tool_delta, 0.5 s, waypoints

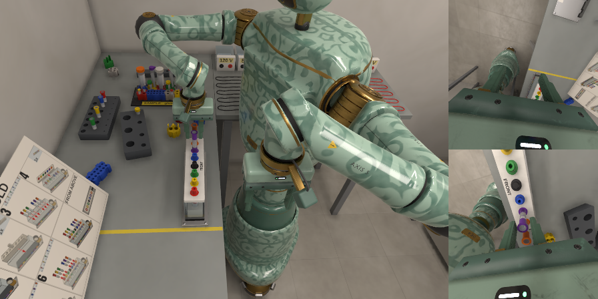R -60 620 664, 1 100 0, -100 1 -6, 28. L 110 477 325, 1 100 0, -100 1 -7, 68. Base. Camera 805, 4 72 70, 100 -5 0

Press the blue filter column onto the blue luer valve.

R468538460 L500500500500498500500 B500500500
